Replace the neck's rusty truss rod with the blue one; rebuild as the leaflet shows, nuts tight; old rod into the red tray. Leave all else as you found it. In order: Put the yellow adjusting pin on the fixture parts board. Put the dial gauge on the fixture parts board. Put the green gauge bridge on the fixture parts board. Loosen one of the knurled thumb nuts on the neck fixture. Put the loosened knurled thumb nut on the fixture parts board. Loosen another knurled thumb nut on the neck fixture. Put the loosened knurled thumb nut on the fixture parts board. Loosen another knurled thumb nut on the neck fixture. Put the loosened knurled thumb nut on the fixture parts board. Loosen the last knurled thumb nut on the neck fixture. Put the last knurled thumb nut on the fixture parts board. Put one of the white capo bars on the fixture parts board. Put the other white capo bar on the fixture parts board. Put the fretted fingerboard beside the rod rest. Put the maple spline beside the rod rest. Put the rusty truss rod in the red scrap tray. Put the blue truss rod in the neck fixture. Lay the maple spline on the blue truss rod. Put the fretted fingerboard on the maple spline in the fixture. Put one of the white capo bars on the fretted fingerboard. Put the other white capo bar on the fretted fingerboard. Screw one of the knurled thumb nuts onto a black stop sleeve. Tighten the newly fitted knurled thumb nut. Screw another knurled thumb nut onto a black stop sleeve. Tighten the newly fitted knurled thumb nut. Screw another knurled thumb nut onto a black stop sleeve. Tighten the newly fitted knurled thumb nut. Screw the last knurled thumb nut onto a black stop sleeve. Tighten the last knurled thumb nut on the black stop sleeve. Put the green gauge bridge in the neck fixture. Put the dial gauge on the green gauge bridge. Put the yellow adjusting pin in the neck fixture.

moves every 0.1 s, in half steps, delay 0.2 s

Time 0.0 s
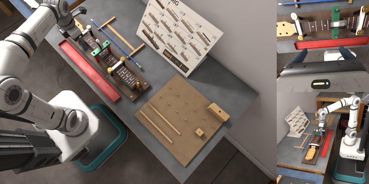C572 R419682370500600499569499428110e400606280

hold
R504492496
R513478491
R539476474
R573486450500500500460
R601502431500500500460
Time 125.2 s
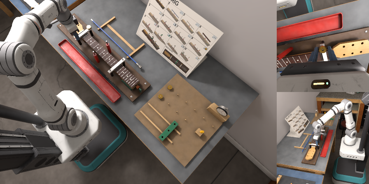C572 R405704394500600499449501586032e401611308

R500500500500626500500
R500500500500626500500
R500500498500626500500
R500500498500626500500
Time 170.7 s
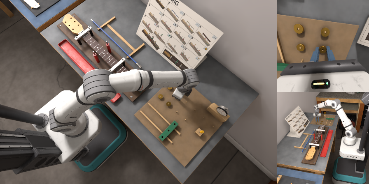C572 R547723312500600500556500583024e463630292

hold
hold
R500484500
R496466502500502500500
R475452511500516500500
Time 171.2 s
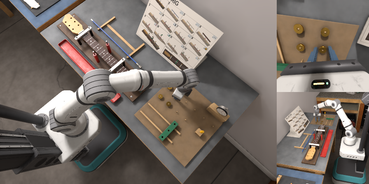C572 R547723312500600500556500583036e463630292

R448450524500532500495
R414456539500552500500
R391466550500566500500
R377472555500574502500
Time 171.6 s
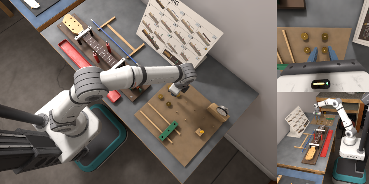C572 R540714315500600500568500573036e457625292

R375474557500576502500
R375474557500578502500
R373474558500578502500
R375474557500576502500
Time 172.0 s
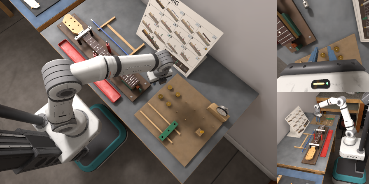C572 R516708326500600500596500529031e439615293

R375474557500576502500
R375474557500576502500
R375476555502576502500
R383480553502572502500
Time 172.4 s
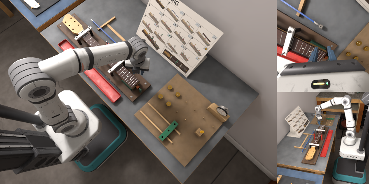C572 R490703338500600499597500475031e421609290

R396488547500564502500
R427504534500546502500
R460516520500526502500
R485516508
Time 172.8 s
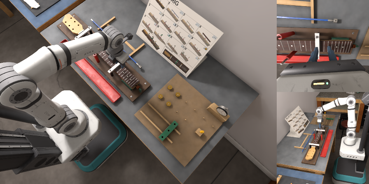C572 R468699348500600499574499433031e408607286

hold
hold
hold
hold
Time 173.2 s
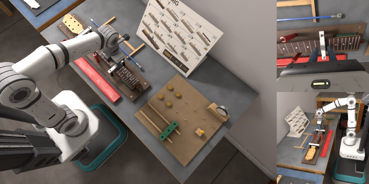C572 R464702349500600499569500428031e407607286

hold
R500508500
R498518500
R498524500
R500520500
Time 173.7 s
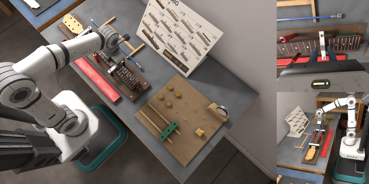C572 R464703349500600499570500428031e407607286

R500514500
R500510500
hold
hold
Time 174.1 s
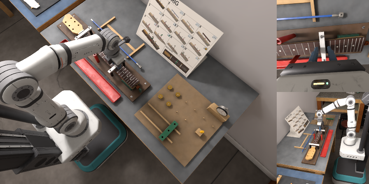C572 R464707349500600499570500428031e408607287

R500500500500500500469
hold
hold
hold
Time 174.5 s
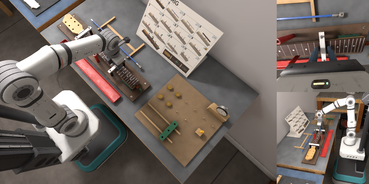C572 R464707349500600499570500428027e409607287

hold
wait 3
R500486500
R500470498
R500454498
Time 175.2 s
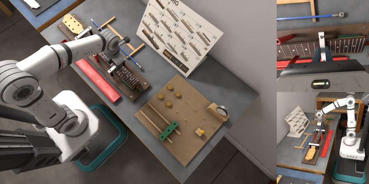C572 R464707349499600499570500428015e409607287

R505448493
R521460472
R542478443
R562500417
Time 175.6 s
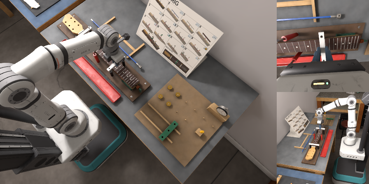C572 R465699349500600500570500428015e406606285

R574518402
R579528393
R581530391
R581530391
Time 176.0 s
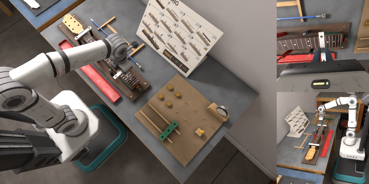C572 R476698334499600500570501428015e406606282

R581530391
R581530391
R581530391
R583530393
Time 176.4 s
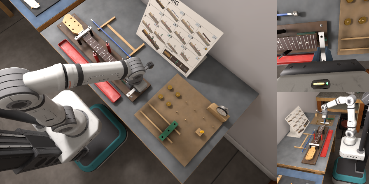C572 R492704312499600500570501428015e413607282

R581530393
R574534400
R565536411
R546536441
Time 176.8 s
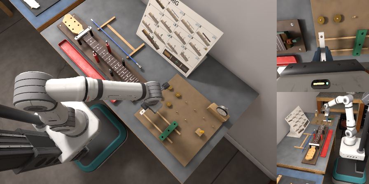C572 R509710290499600500570501428015e426610280

R525532469
R509520489
hold
hold
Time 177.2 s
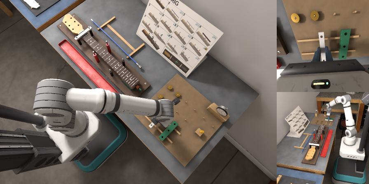C572 R518717277499600500570501428015e437613277

hold
hold
hold
R500502500
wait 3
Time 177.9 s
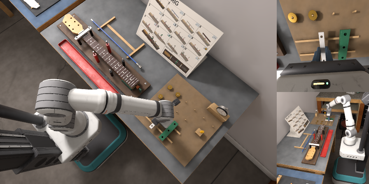C572 R519718277499600500570500428015e438614277

R498504500
R498510500
R500514500
R500514500
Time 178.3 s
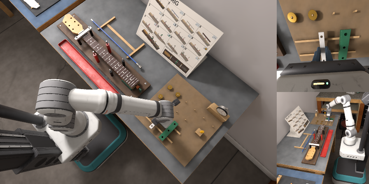C572 R518719277499600500570500428015e438614277

R500510500
R500504500500500500512
hold
R500498500
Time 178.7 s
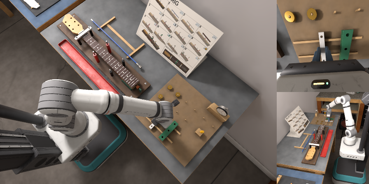C572 R518721277499600500570501428015e439614277

hold
hold
hold
R496486504
R489470513
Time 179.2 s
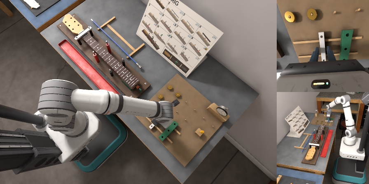C572 R518721277499600500570501428027e439614277

R470458537
R448456562500500500504
R429460586
R418466597
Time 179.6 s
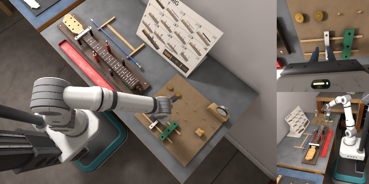C572 R514715282499600500570500428027e435612278

R414472602
R414474602
R414476604
R412476604
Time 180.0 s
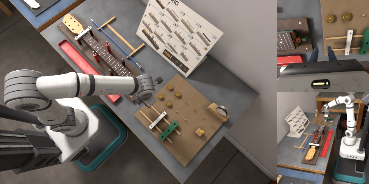C572 R498708301500600499570500428031e419608281

R412476604
R412476604
R414478604
R414480604
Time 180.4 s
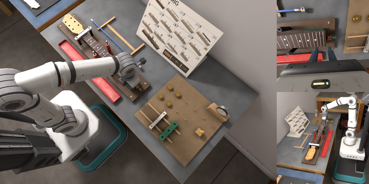C572 R480703322500600499570499428031e407606281

R413484606
R413488606
R413492606
R413496606
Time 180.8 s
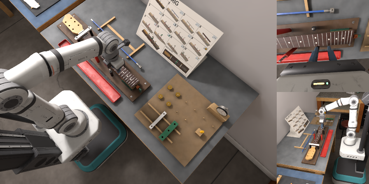C572 R462699343500600499570499428031e403606281

R413498608
R413498608
R413496608
R413498606
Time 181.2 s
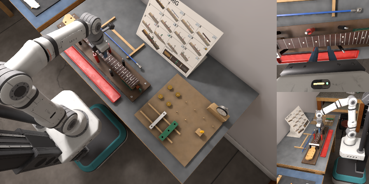C572 R445698365500600499570499428031e405607286

R413498606
R413500606
R418504601
R427512590
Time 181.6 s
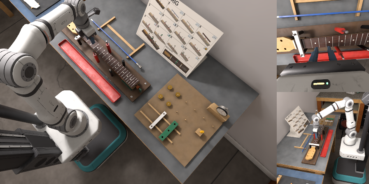C572 R427698386500600499570499428031e406609299

R450520562
R474524535
R491516513
R497506506
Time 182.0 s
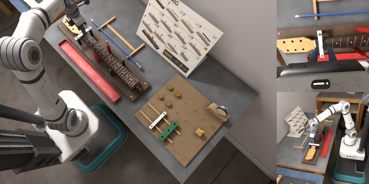C572 R414700401500600499570499428031e404613313

hold
hold
R502510500
R502518500
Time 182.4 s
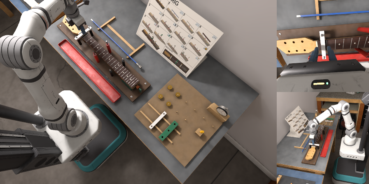C572 R413702402500600499570500428031e404613315

R500524500
R500522500
R500516500
R500508500
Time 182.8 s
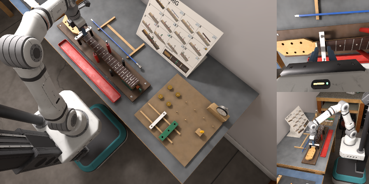C572 R413706402500600499570500428031e404614316

hold
hold
R500500500500500500469
hold
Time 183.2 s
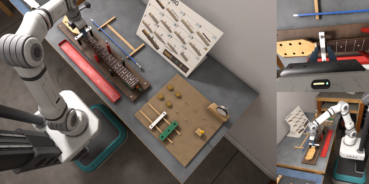C572 R413707402500600499570500428031e404614316

R500502500
hold
hold
hold
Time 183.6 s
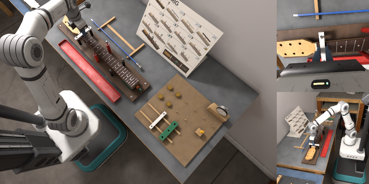C572 R413707402500600499570500428015e404614316

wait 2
R500486500
R500470500
R502452498
R505444493
R523444471
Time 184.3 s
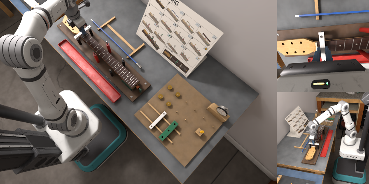C572 R413703402500600499570500428015e404614315

R546452445
R568466416
R580480401
R585488394
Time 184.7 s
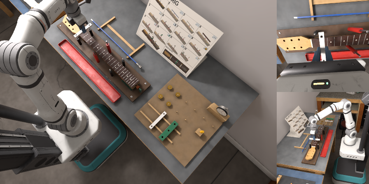C572 R420693395500600500570500428015e404611308

R587492392
R587498394
R587506394
R587514394
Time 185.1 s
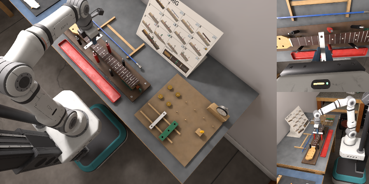C572 R437691373499600500570501428015e405607291

R587522394
R587526394
R588528396
R588528396
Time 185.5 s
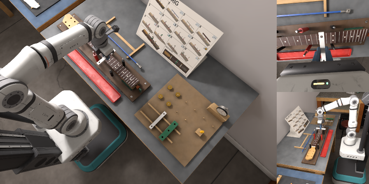C572 R455694352499600500570501428015e403606281

R588530396
R585530394
R585530394
R588532396
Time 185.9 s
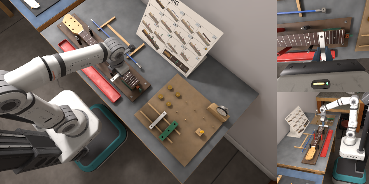C572 R472700331499600500570501428015e403606280

R588534396
R588536396
R586538396
R578542405
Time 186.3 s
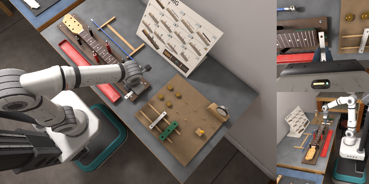C572 R490706310499600500570501428015e410607281

R568544418
R546542445
R527536469
R511522489
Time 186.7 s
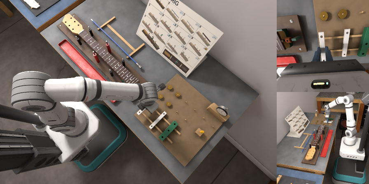C572 R504714292499600500570501428015e423609281

hold
hold
hold
R500506500
R500510500
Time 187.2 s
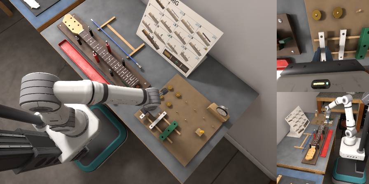C572 R506718289499600500570500428015e428610280

R500514500
R500514500
R500510500
R500504500500500500512
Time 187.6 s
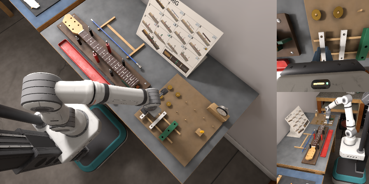C572 R506720290499600500570500428015e429610281

hold
hold
hold
hold
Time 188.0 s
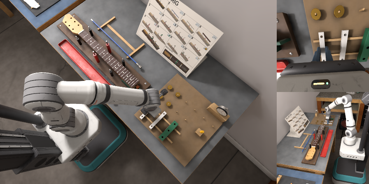C572 R506721290499600500570500428016e430611281

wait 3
R498484502500504500500
R491468511500508500500
R474450535500522498500
R454442561500536500537
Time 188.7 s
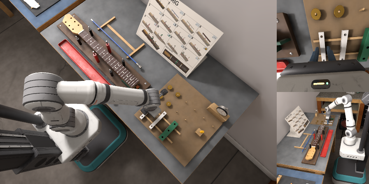C572 R506720290499600500569500428027e429611281

R436444583500550500500
R428454596500560500500
R423464605502564500500
R419470607502566502500
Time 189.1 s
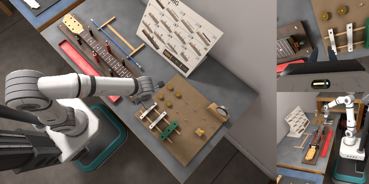C572 R498710301500600499550499414037e418608282

R419478609502566502500
R419482609502568502500
R419482609502568502500
R417482609502568502500
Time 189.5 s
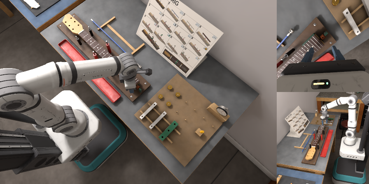C572 R482703322500600499507499400064e407606281

R417486611502568502500
R419492609502566502500
R426506600500560502500
R437520587500552502500
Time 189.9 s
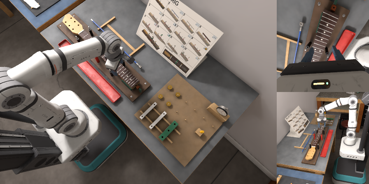C572 R465700344501600499460499409064e405606282

R458530557502536502500
R479532528502518502500
R493522509
hold
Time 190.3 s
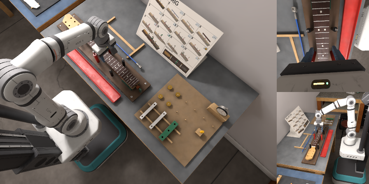C572 R453703361500600499430499429064e407607289

hold
hold
R502506500
R502514500
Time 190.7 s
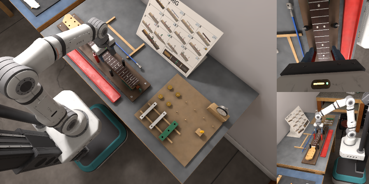C572 R452705362500600499428499430064e408607290

R500518500
R498518500
R500512500
R500508500
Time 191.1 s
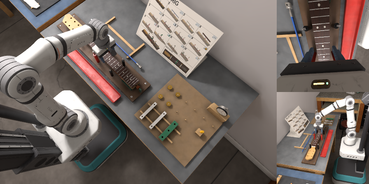C572 R452708362499600499428499430064e408607291

hold
hold
R500500500500500500460
R500500500500500500460
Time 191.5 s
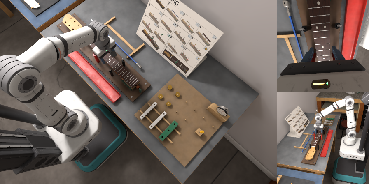C572 R452710362499600499428499430064e409608292

R500502500500500500460
R500500500500500500460
R500500500500500500460
R500500500500500500490
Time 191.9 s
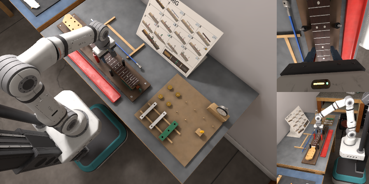C572 R452710362499600499428499430050e409608292

R500500498500500500490
R500500498500500500490
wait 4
R500486500
R500466500
R500434500
R502412504
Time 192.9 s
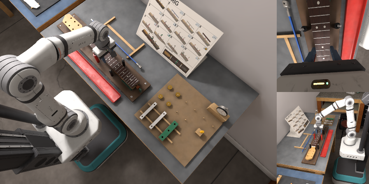C572 R452709362499600499428499430049e409607292

R514408519
R528426539500502500500
R547466567
R562504588
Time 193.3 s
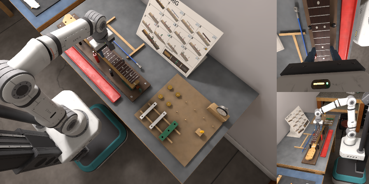C572 R453693363500600500428500430049e406607288

R569540597500502500500
R566562596
R564576590
R561584586502502498500
